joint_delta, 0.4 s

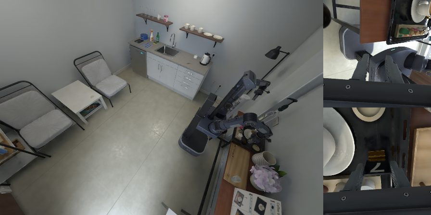R joints -32 22 -16 104 -15 61 25, 418 -133 1079, 0 0 -100, 0 -100 0, 49. L joints 12 7 -34 78 15 106 -44, 321 417 1215, 0 -57 -82, 0 -82 57, 31. Torso joints 585. Base. Camera -259 -1094 2167, -27 55 -79, 83 54 9

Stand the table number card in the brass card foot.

R510517498518499462500490 B500500500
